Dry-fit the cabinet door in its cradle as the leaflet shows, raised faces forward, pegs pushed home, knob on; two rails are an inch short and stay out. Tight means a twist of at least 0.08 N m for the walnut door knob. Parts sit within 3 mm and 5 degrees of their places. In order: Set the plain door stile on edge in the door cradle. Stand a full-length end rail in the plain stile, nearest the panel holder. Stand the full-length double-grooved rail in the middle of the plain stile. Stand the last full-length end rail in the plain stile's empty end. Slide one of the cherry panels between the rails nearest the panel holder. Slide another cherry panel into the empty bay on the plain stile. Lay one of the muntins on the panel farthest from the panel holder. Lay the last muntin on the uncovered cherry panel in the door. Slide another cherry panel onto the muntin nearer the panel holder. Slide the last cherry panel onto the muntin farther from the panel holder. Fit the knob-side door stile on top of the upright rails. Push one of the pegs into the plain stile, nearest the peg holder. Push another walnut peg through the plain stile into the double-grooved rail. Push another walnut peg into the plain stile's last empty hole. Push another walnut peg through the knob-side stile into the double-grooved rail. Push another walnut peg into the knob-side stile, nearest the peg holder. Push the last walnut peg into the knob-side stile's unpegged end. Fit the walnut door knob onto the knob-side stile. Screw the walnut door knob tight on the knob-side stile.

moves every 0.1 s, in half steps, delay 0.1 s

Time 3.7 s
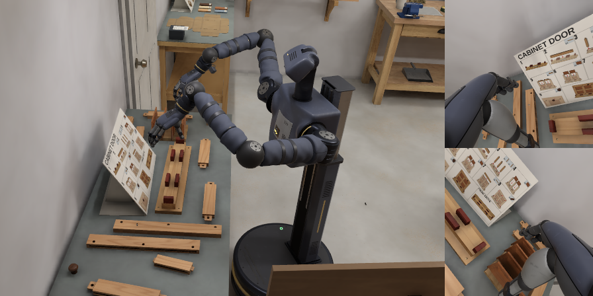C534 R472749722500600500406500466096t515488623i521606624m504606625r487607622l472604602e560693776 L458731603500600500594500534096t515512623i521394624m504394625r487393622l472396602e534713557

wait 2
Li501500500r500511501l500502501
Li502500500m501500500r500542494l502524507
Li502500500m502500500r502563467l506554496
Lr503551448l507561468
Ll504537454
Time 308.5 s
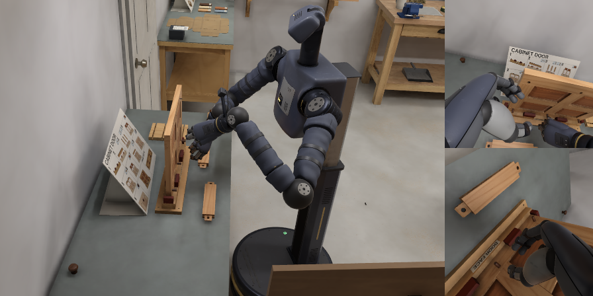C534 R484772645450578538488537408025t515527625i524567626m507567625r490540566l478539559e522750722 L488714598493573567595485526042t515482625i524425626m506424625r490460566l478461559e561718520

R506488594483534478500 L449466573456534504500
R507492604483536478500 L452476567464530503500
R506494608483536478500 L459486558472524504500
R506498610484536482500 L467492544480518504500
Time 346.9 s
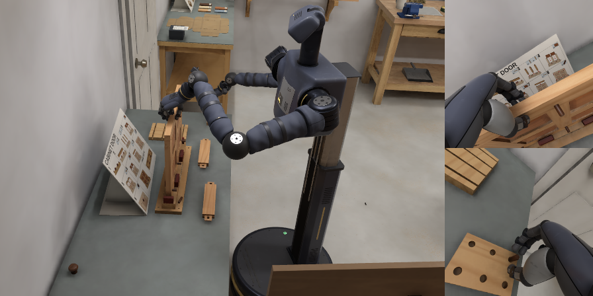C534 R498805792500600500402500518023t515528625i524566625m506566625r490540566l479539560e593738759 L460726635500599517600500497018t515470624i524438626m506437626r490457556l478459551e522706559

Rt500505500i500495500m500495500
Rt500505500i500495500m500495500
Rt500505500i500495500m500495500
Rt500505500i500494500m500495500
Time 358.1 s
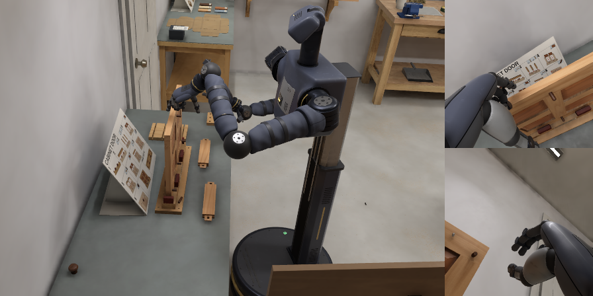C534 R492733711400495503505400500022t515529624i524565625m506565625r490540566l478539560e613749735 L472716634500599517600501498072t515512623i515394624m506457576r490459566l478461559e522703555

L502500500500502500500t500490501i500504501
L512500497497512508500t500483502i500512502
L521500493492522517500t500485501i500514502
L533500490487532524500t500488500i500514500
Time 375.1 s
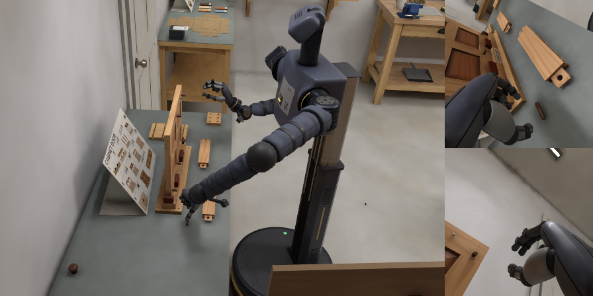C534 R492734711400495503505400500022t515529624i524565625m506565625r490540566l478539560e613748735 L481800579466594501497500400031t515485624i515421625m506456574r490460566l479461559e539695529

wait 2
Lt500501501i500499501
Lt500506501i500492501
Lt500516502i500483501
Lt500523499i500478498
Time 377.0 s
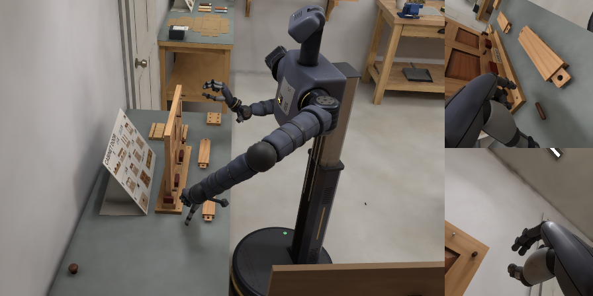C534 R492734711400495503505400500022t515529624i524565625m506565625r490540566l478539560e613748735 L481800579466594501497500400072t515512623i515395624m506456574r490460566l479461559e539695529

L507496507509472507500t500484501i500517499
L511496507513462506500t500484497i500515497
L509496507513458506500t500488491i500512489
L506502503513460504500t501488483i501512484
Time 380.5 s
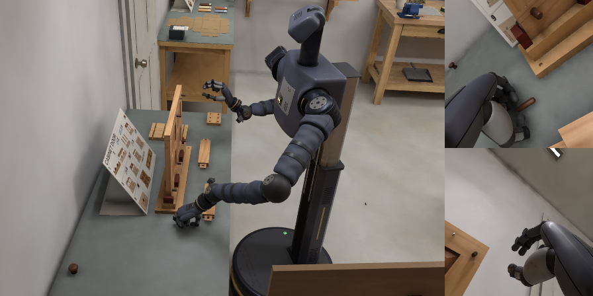C534 R492734711400495503505400500022t515529624i524565625m506565625r490540566l478539560e613748735 L480816575500600500600500496013t517472607i517433608m506456574r490460566l479461559e554724527

hold
L500504500
L500504500
hold
hold
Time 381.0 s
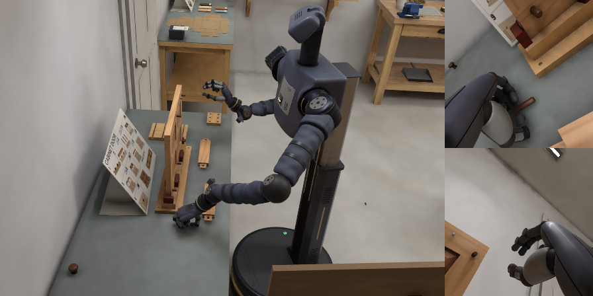C534 R492734711400495503505400500022t515529624i524565625m506565625r490540566l478539560e613748735 L480817575500600500600501496012t517472607i518434608m506456574r490460566l479461559e554725527

Lt501495499i500505500
Lt501495500
hold
Li500504500
Lt500499500i500504501
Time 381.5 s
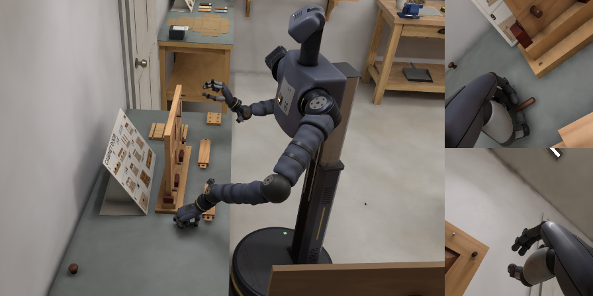C534 R492734711400495503505400500022t515529624i524565625m506565625r490540566l478539560e613748735 L479817575500600500600500496006t517468606i518438607m506456574r490460566l479461559e554725528

Lt500498500i500504501
Lt500497500i501504501
L502504500t500497500i501505500
Lt500497500i501505500
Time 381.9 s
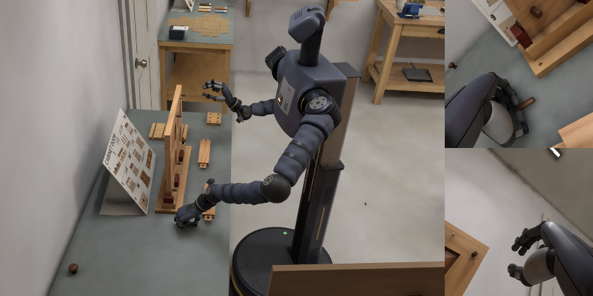C534 R492734711400495503505400500022t515529624i524565625m506565625r490540566l478539560e613748735 L479817575499600500600501496001t518466607i519443608m507456574r490460566l479461559e554725528

Lt500501499i500501499
Lt500498498i500502498m500500498r500500498l500500499
Li500503498m500500497r500500497l501500497
Lt500496498m500500497
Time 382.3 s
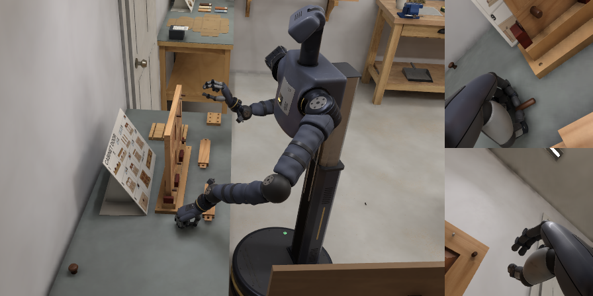C534 R492734711400495503505400500022t515529624i524565625m506565625r490540566l478539560e613748735 L479817575499600500600501496000t517465606i519444607m507456573r490460565l479461559e554725528

Lt501497499m500500497r500500497l501499497
Lm500500497r500500497
Lt501497499m500500497l500500498
Lm500500497r500500497l500500498
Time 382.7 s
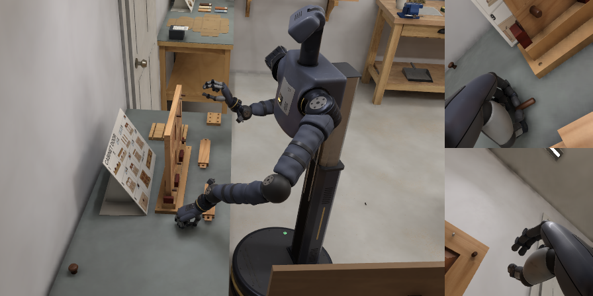C534 R492734711400495503505400500022t515529624i524565625m506565625r490540566l478539560e613748735 L479817575499600500600501496000t518465606i519444607m507456569r490460561l479460555e554725528

hold
Lm500500497r500499498l500499498
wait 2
L500494500m500499499r500499499l500499499
L502488500
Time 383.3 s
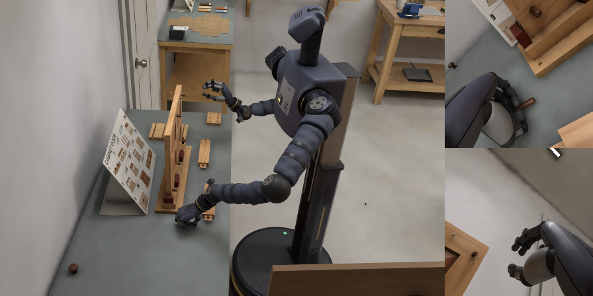C534 R492734711400495503505400500022t515529624i524565625m506565625r490540566l478539560e613748735 L480817575500600500600500496000t518465606i519444607m507456565r490459558l478459553e554725527

L500482500
L500478500
L500466502504494498500
L502452504507488493500
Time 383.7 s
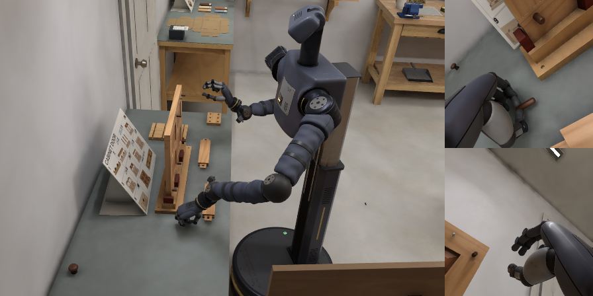C534 R492734711400495503505400500022t515529624i524565625m506565625r490540566l478539560e613748735 L480813575500600501600500497000t518465606i519444607m507455564r490459558l478459552e554722525

L505432509515476488500
L508416515522464485500e500460482
L510408519526456483500e498460484
L511404523526454481500e497464488
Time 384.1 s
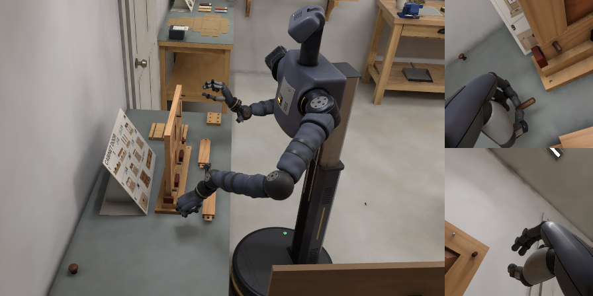C534 R492734711400495503505400500022t515529624i524565625m506565625r490540566l478539560e613748735 L481797578507599515598491518000t518465606i519444607m507455564r490459558l478459552e555714522

L511404527522452479500e491468493
L508404529519450477500e482468500
L504406534517450478500
L500408534515452478500
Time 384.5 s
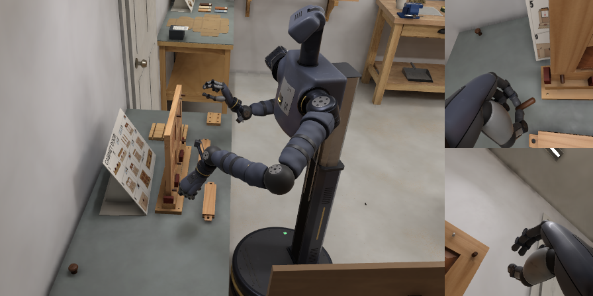C534 R492734711400495503505400500022t515529624i524565625m506565625r490540566l478539560e613748735 L484775584512593534582471549000t518465606i519444607m507455564r490459558l478459552e552708521

L498420531514456480500
L493432527512464482500
L491446521508472485500
L490456517506478487500
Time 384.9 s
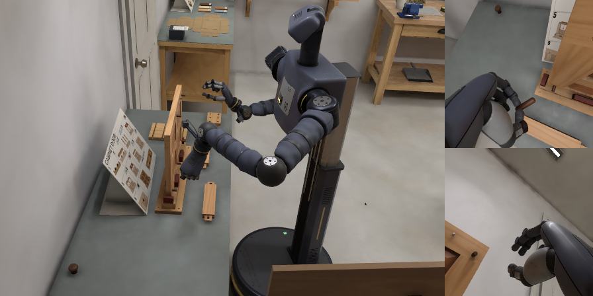C534 R492734711400495503505400500022t515529624i524565625m506565625r490540566l478539560e613748735 L483758591512587547559456567000t518465606i519444607m507455564r490459558l478459552e545703525

L488452520506474485500e470474520
L487442526506466483500
L484436534502458482500
L481436539497454480500
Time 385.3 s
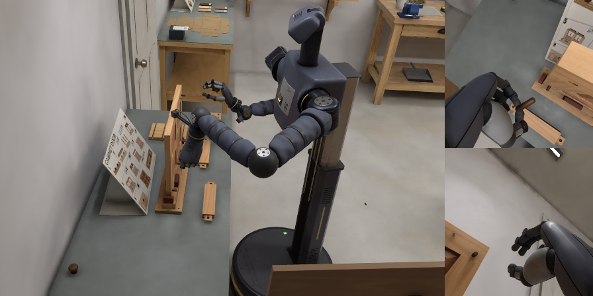C534 R492734710400495503505400500022t515529624i524565625m506565625r490540566l478539560e613749735 L480747596510584553537447576000t518465606i519444607m507455564r490459558l478459552e537698531

L482448536494456485500
L486464530491464489500
L480478521491478493500e471470540
L473488511496488497500e479464529
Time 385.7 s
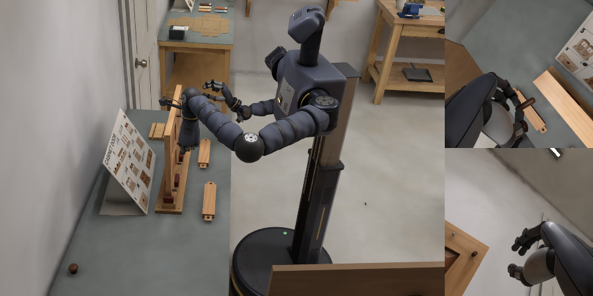C534 R492734711400495503505400500022t515529624i524565625m506565625r490540566l478539560e613748735 L476737604503586551506449586000t518465606i519444607m507455564r490459558l478459552e528691542

L480496504e490472513
Le498490502
hold
hold
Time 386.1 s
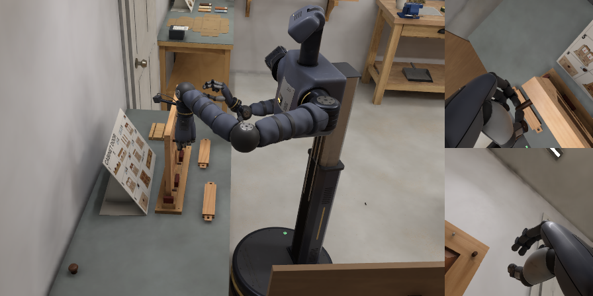C534 R492734711400495503505400500022t515529624i524565625m506565625r490540566l478539560e613748735 L473736605502586550503450586000t518465606i519444607m507455564r490459558l478459552e527688544

L500498500500496502500
L498498500501494504500
L498498500501494504500
L500498500499496504500
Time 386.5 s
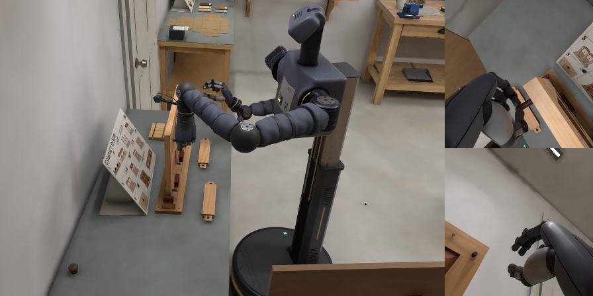C534 R492734711400495503505400500022t515529624i524565625m506565625r490540566l478539560e613748735 L472735605499586550501450586000t518465606i519444607m507455564r490459558l478459552e527688544

L500498500
L500498500500498500500
hold
hold
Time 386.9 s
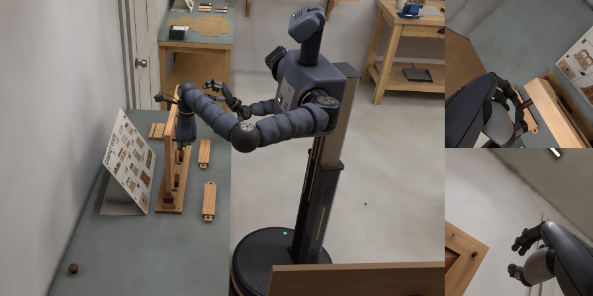C534 R492734711400495503505400500022t515529624i524565625m506565625r490540566l478539560e613748735 L472735605497587550500450587000t518465606i519444607m507455564r490459558l478459552e527688544

hold
L498502500
L496502501
L494502501
L492500501
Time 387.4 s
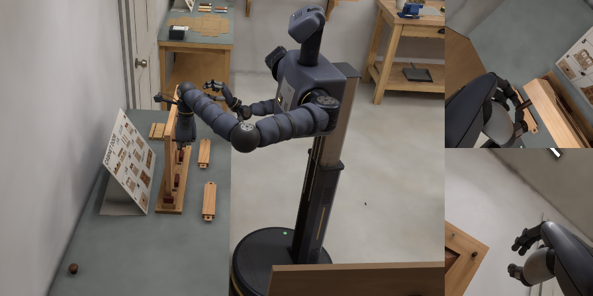C534 R492734711400495503505400500022t515529624i524565625m506565625r490540566l478539560e613748735 L472735605497587550500450587000t518465606i519444607m507455564r490459558l478459552e527688544

L492500501
L492500501
L492500499
L490500499500502500500
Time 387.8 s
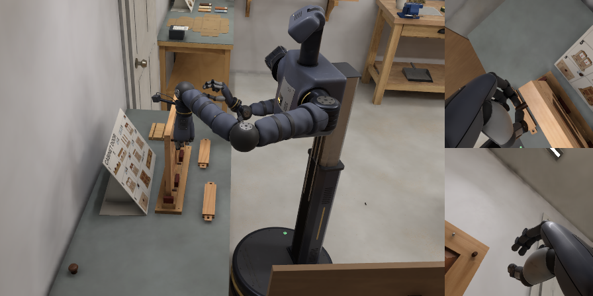C534 R492734711400495503505400500022t515529624i524565625m506565625r490540566l478539560e613748735 L470736605497587550500450587000t518465606i519444607m507455564r490459558l478459552e526688545

L490500499
L490498499
L494498501
L498500500
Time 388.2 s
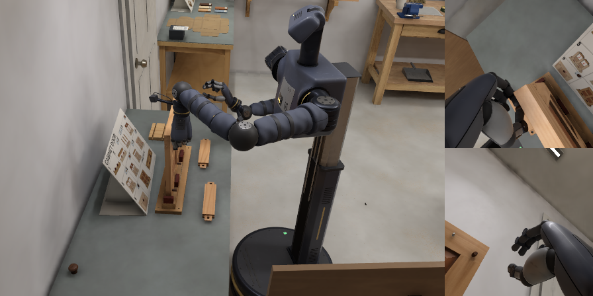C534 R492734711400495503505400500022t515529624i524565625m506565625r490540566l478539560e613748735 L468735605497587550501450587000t518465606i519444607m507455564r490459558l478459552e525688546

hold
L500500500
hold
L498500500
L496500501t500497499i501504499r500499500
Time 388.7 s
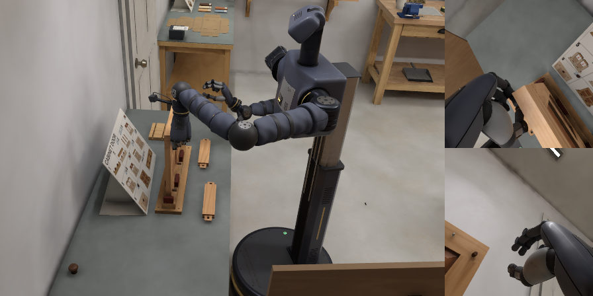C534 R492734711400495503505400500022t515529624i524565625m506565625r490540566l478539560e613748735 L467735605497587550501450587000t518465606i519444607m507455564r490459558l478459552e525688546

L496498501
L496498501
L496498501
hold
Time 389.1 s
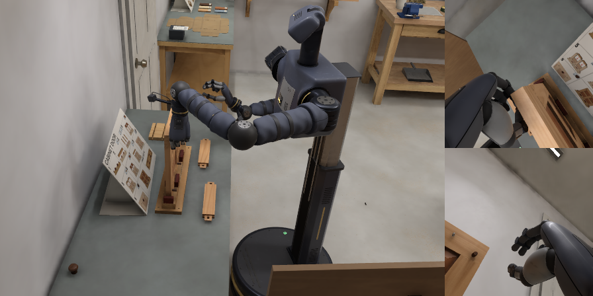C534 R492734711400495503505400500022t515529624i524565625m506565625r490540566l478539560e613748735 L466735605497587550501450587000t518465606i519445608m507455564r490458558l478459552e525688547

hold
hold
Lt500498499i500502499
Lt500501500i500501500
Lt500502500i500498500
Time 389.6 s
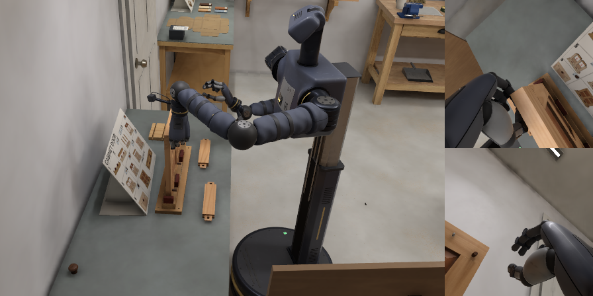C534 R492734711400495503505400500022t515529624i524565625m506565625r490540566l478539560e613748735 L466735605497587550501450587000t518465606i519445608m507455564r490458558l478459552e525688547

Lt500503501i500497500
Lt500504501i500496499
Lt500507501i499491500m500501502r500500502l500500501
Lt500504500m500501505r500500503l501502503
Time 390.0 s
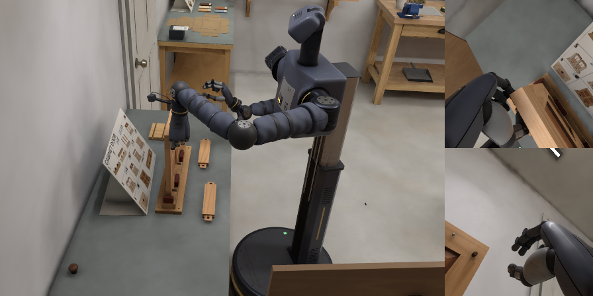C534 R492734711400495503505400500022t515529624i524565625m506565625r490540566l478539560e613748735 L466735605497587550501450587006t517469607i519441608m507455564r490458558l478459552e525688547

Lt500501499i499495500m500501507r500500504l500501503
Lt500499499m500500506r500500503l501502504
Lm499500505l501502503
Lr500500502l501501503
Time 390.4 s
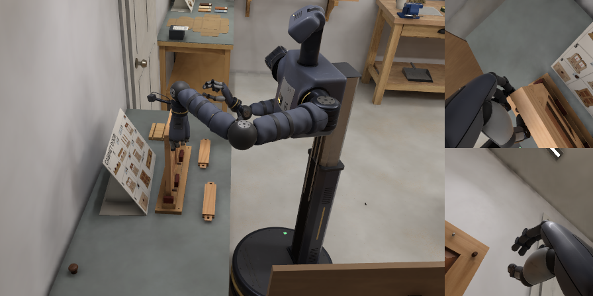C534 R492734711400495503505400500022t515529624i524565625m506565625r490540566l478539560e613748735 L466735605497587550501450587011t518472606i518434608m507456572r490458562l479461556e525688547

Lm500500502
L514498498r500500502
L538494495r500501501l500500501
L550490498504498501500r500501501l500500501
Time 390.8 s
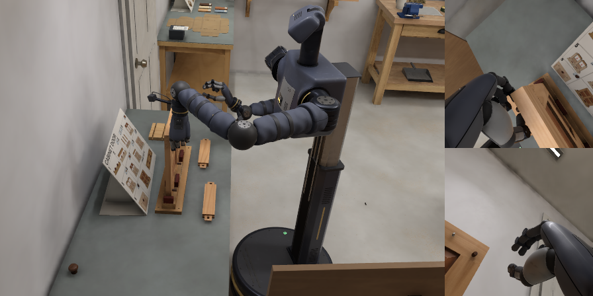C534 R492734711400495503505400500022t515529624i524565625m506565625r490540566l478539560e613748735 L468735605497587550501450587011t518472606i518434608m506457574r490458564l479461558e526688545

L549490504511494505500r500501501l500500501
L546486510510498503500
L540480515506504499500r500501501
L540470517500506498500
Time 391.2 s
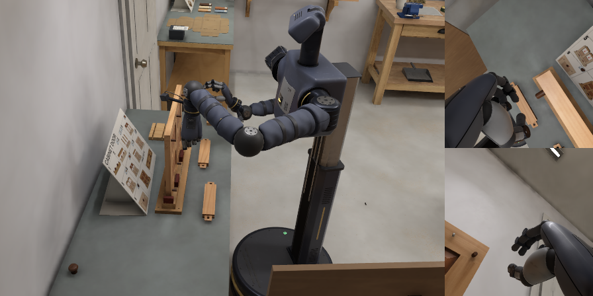C534 R492733710400495503505400499022t515529624i524565625m506565625r490540566l478539560e613748735 L479732606495583555501445584011t518472606i518434608m506456574r490459565l479461559e530689539

L544458515494504499500e502454500
L542456511492502499500e502430504
L531464508492500497500e503436506
L519476504e501458508
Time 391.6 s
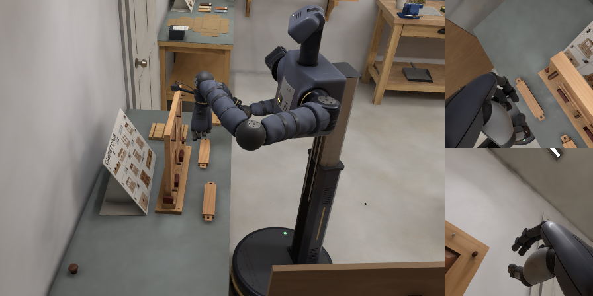C534 R492734711400495503505400500022t515529624i524565625m506565625r490540566l478539560e613748735 L488724609496586551503449586011t518472606i518434608m506456574r490460566l479461559e531677539

L506490501
L500498500500500498500
hold
L500500500
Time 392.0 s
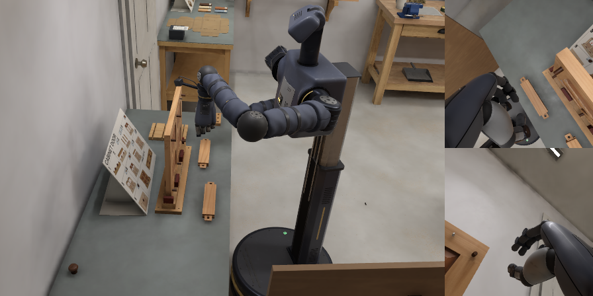C534 R492734711400495503505400500022t515529624i524565625m506565625r490540566l478539560e613748735 L489721610497587550501450587011t518472606i518434608m506456574r490460566l479461559e531675540

B500500499
B500500495
B500500488
B500500482
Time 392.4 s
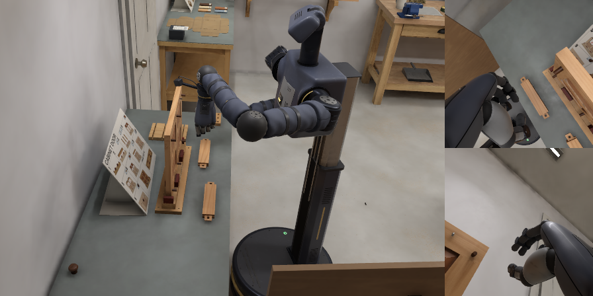C534 R492734712400495504505400499022t515529624i524565625m506565625r490540566l478539560e614748735 L489721611498587550502450587011t518472606i518434608m506456574r490460566l479461559e529675541

B500500476
L500500502 B500500471
R502500502 B500500466
B500500460
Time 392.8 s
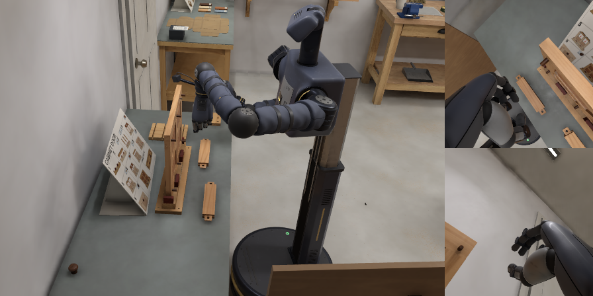C534 R498734720401495512505400499022t515529624i524565625m506565625r490540566l478539560e622748733 L487721620502587550509450586011t518472606i518434608m506456574r490460566l479461559e520675547

B500500455
L500500502 B500500450
R500500502 B500500446
B500500441
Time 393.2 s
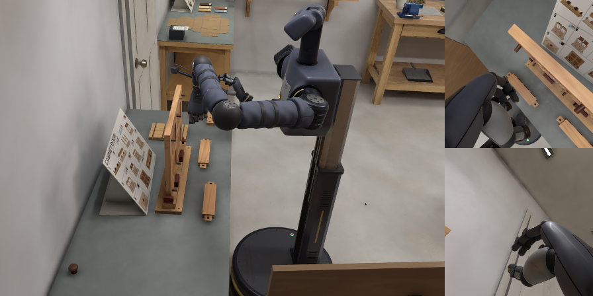C534 R510734734404495526505400498022t515529624i524565625m506565625r490540566l478539560e635748729 L484722636509587549521450584011t518472606i518434608m506456574r490460566l479461559e506675561

B500500437
B500500433
L500500502 B500500430
B500500427
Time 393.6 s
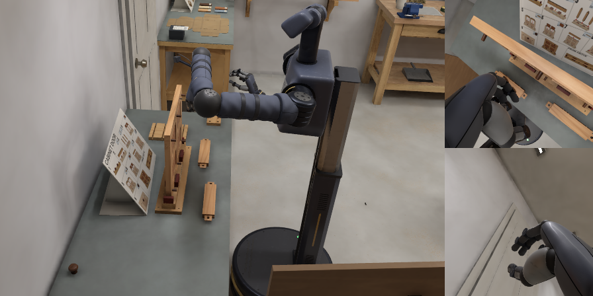C534 R529734750411495544504400498022t515529624i524565625m506565625r490540566l478539560e651748721 L484722660519587547537450578011t518472606i518434608m506456574r490460566l479461559e491675582

B500500424
B500500421
R502500500 B500500419
B500500418
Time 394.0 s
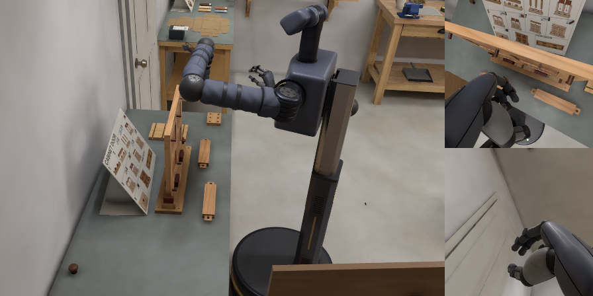C534 R555734765424495564503400497022t515529624i524565625m506565625r490540566l478539560e667748707 L491722687529587541555450567011t518472606i518434608m506456574r490460566l479461559e478675610

B500500417
B499500416
B499500416
B500500416
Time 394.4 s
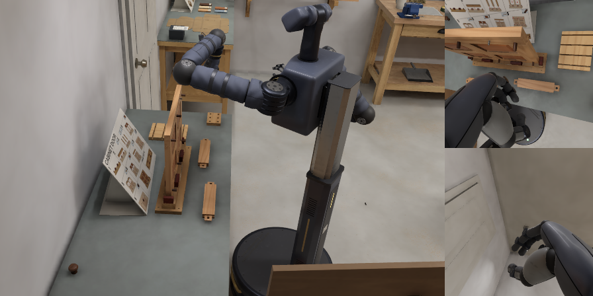C534 R587734772442495582502400496022t515529624i524565625m506565625r490540566l478539560e680748688 L505722714538587532570450551011t518472606i518434608m506456574r490460566l479461559e473675642

B500500416
B500500416
B500500418
B500500420
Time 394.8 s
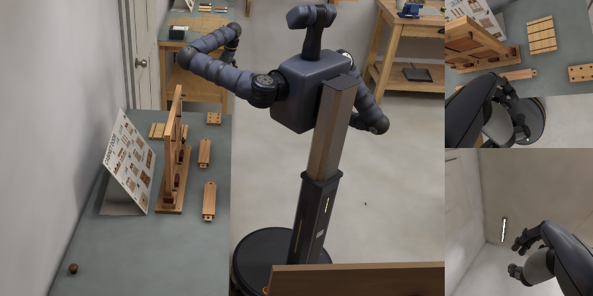C534 R619734772465495594501400495022t515529624i524565625m506565625r490540566l478539560e688748666 L525722736545587521581450531011t518472606i518434608m506456574r490460566l479461559e477675675

B500500423
B500500425
B500500428
B500500431
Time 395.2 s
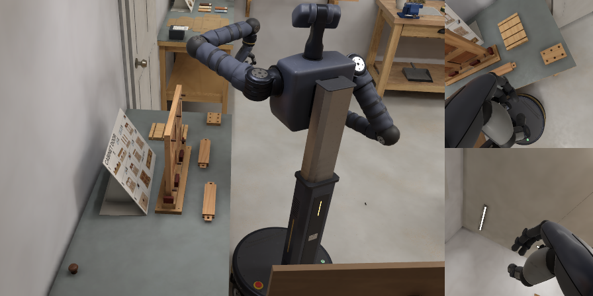C534 R648734764488495599500400495022t515529624i524565625m506565625r490540566l478539560e690748646 L548722751549587510586450512011t518472606i518434608m506456574r490460566l479461559e487675703

B500500435
B500500439
B500500443
B500500447
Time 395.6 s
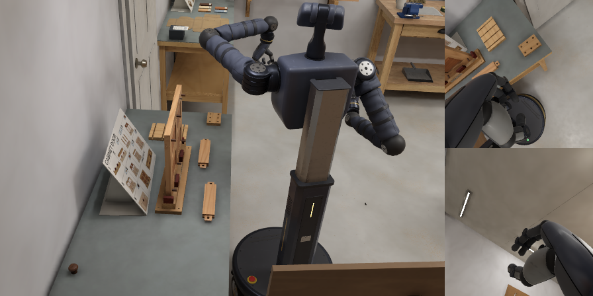C534 R670734752508495600499400495022t515529624i524565625m506565625r490540566l478539560e689748629 L570722760550587500587450495011t518472606i518434608m506456574r490460566l479461559e499675724

R498498500 B500500452
L498500500 B500500458
B500500463
R498500500 B500500468
